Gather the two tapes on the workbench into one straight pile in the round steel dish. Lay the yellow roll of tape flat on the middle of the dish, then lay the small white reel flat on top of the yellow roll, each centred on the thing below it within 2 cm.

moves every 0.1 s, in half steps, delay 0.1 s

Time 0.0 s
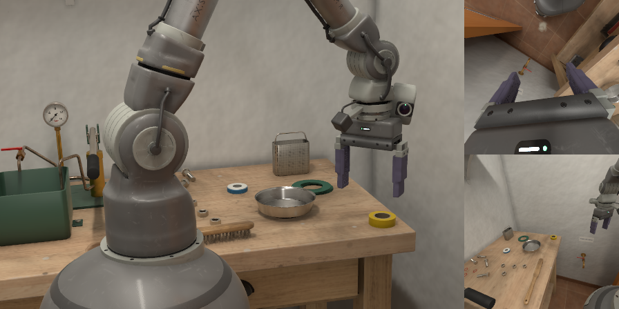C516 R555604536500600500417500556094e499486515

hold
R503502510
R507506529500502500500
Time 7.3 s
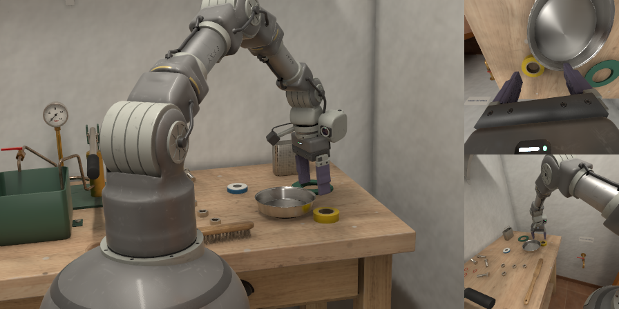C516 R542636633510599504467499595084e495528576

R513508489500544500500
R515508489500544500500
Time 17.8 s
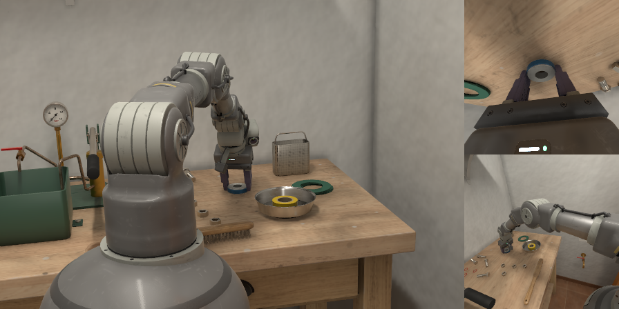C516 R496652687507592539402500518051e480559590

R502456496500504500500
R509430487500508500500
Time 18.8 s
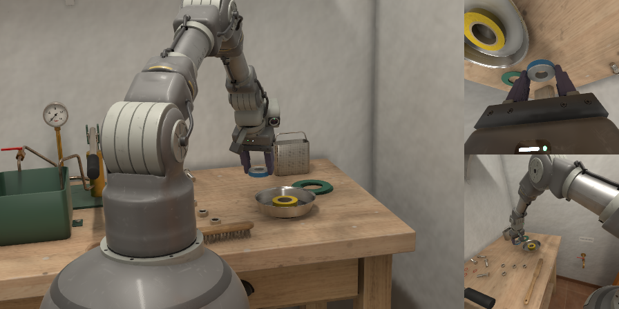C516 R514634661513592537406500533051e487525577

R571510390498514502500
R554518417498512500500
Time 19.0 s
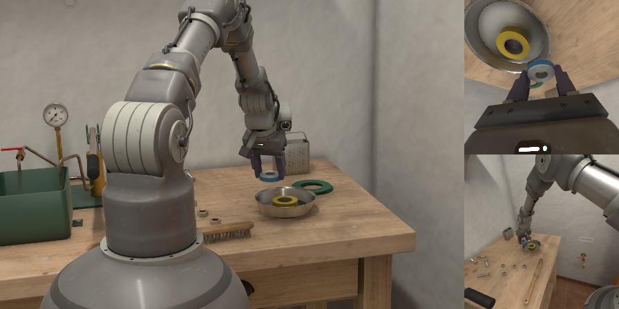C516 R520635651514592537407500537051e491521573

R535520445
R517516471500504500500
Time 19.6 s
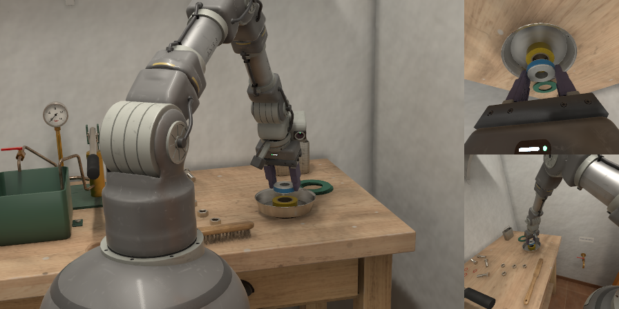C516 R525638644516592536409500540051e494520572

hold
R500508500
R500518500
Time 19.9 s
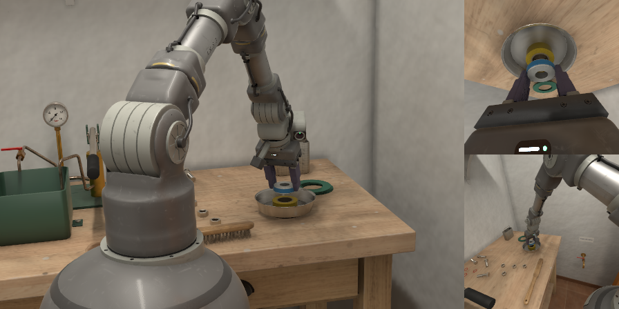C516 R525638644516592536409500540051e494520572

R500528500
R500530500
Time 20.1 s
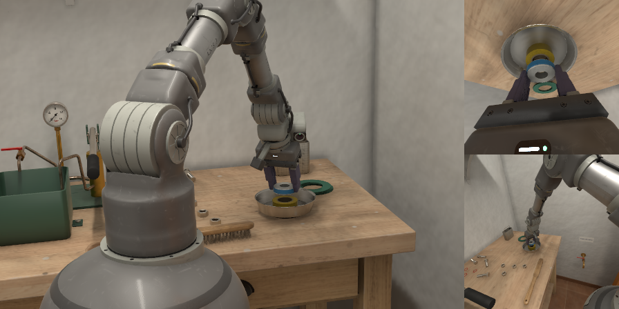C516 R525639644516592536409500540051e495521573

R498524500
R498516498
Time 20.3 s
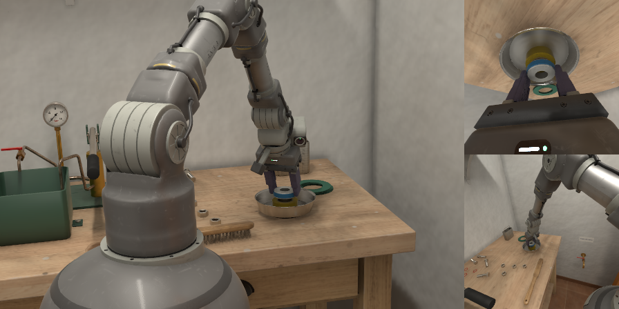C516 R525642644516592536409500540051e495523573

hold
R500504498
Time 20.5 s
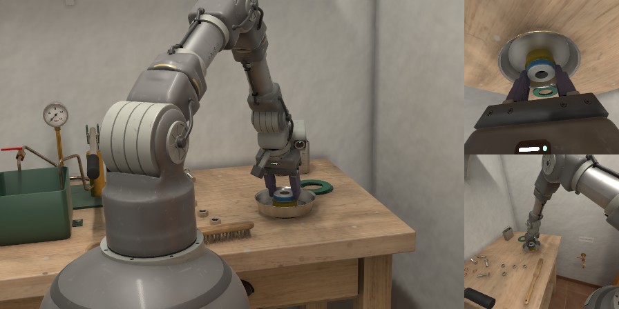C516 R525644644516592536409500540051e495524574

R500500500
hold
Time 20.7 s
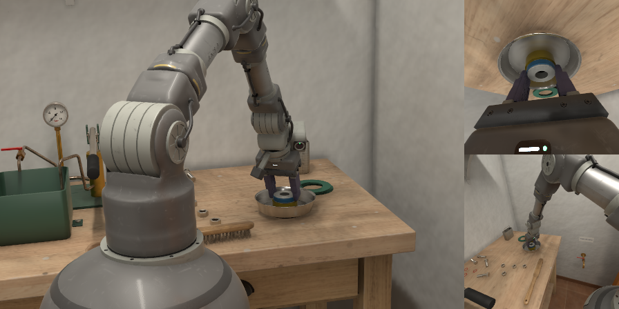C516 R525644644516592536409500540051e495524574

hold
R500500500500500500521
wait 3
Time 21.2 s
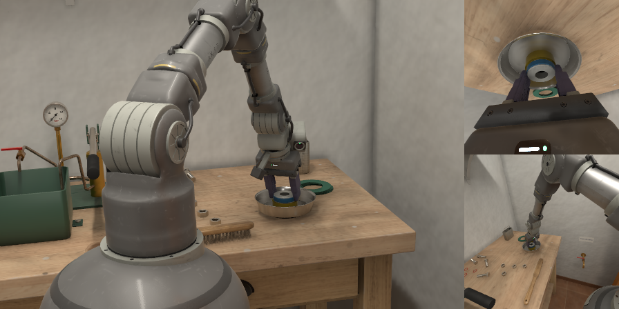C516 R525644644516592536409500540069e495524574

hold
hold
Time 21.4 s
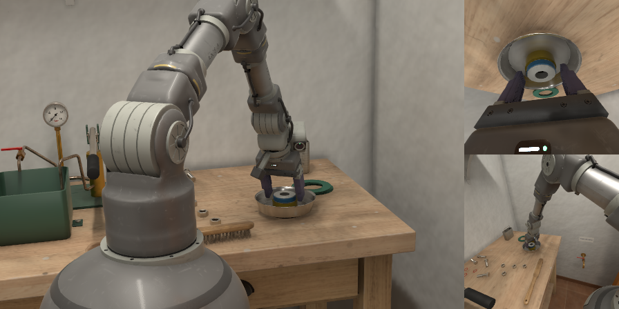C516 R525644644516592536409500540072e495524574

R498490496
R495474489
R490448479
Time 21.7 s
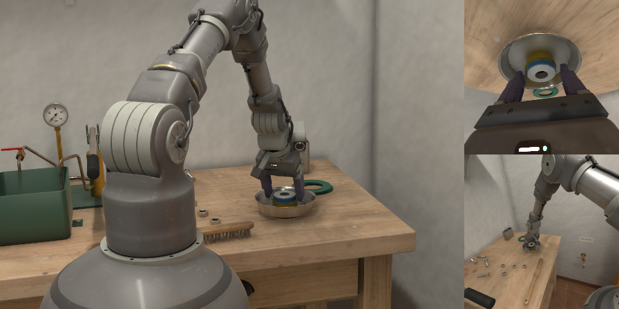C516 R525643644516592536409500540072e495522573

R485418468
R482398460
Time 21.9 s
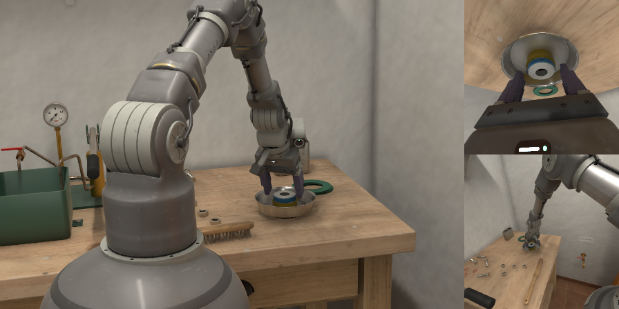C516 R524638642516592536409500540072e493517570

R482392458
R484406462
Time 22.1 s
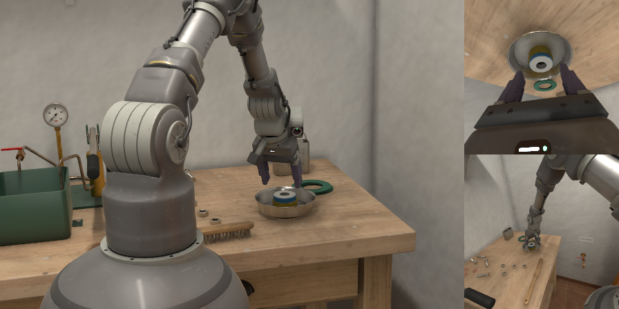C516 R523629638516592536409500540072e491509565

R489430473
R492458483
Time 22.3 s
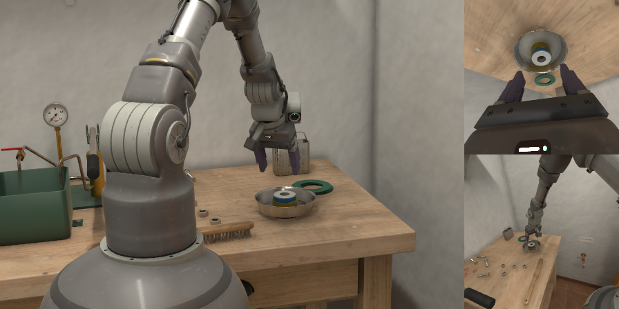C516 R521621635516592536409500540072e489504560

R497480492
R498492498
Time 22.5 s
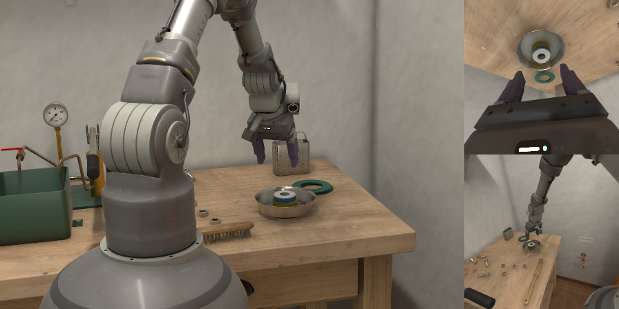C516 R521618634516592536409500540072e488502559

hold
hold
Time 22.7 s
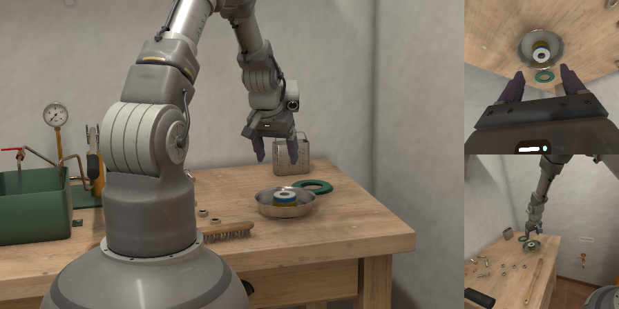C516 R521617634516592536409500540072e488502559

hold
hold
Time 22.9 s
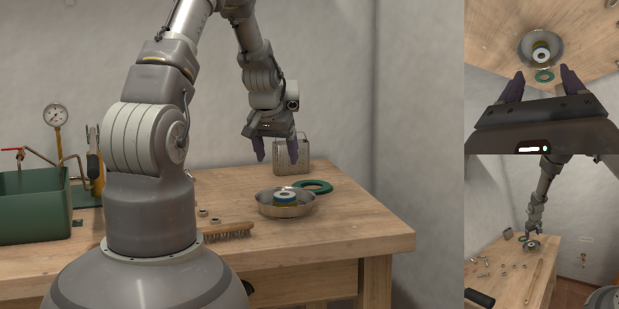C516 R521617634516592536409500540072e488502559

hold
hold
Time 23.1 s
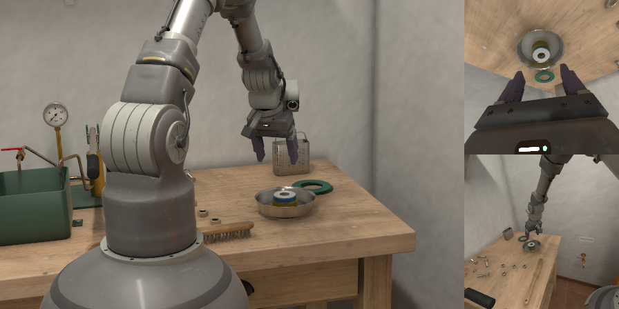C516 R521617634516592536409500540072e488502559

hold
hold
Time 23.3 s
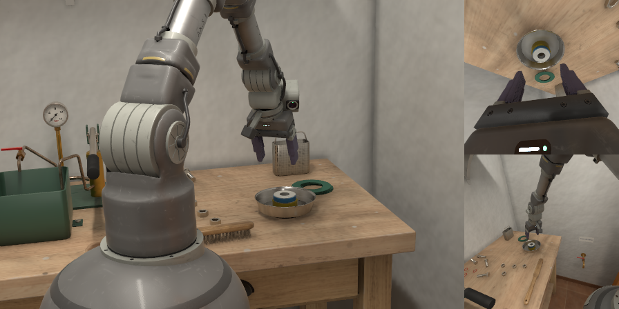C516 R521617634516592536409500540072e488502559

hold
hold
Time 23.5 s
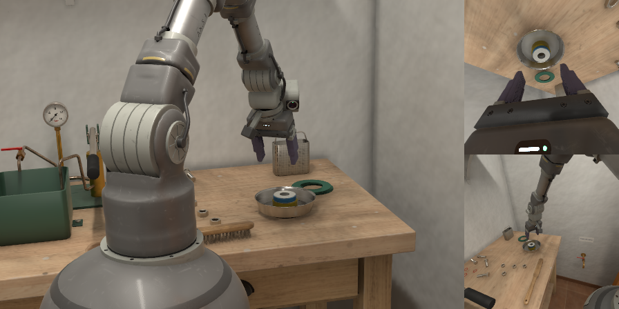C516 R521617634516592536409500540072e488502559

done
